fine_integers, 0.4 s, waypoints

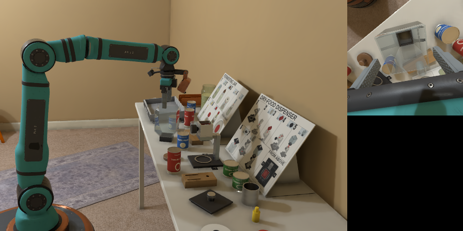R 668 -90 189, 0 0 -100, 69 73 0, 110. Camera -196 -1412 644, 54 78 -31, 83 -56 3
66834,-8971,18924,-11648,-29175,38,10957

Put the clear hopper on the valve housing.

66984,-9315,13415,-11511,-29216,13,11000
